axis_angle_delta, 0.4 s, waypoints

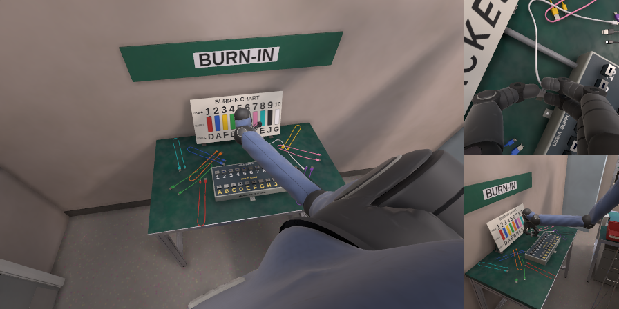R 679 -592 70, -11 -28 -95, -99 7 10, 4, tips 0 -15 159, 15 8 158, -15 14 161. Base. Head -35 50. Camera 119 -52 951, 52 -36 -77, -57 -82 0

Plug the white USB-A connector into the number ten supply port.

position: -1.6 -2.0 5.6; rotation: -0.43 -0.45 0.78 25.8; gripper: 0.0; thumb: 0.0 0.9 -0.5; index: 0.0 -0.3 -0.2; middle: 0.0 -1.0 -0.5
base: 0.0 0.0 0.0
head: 0.1 -0.1
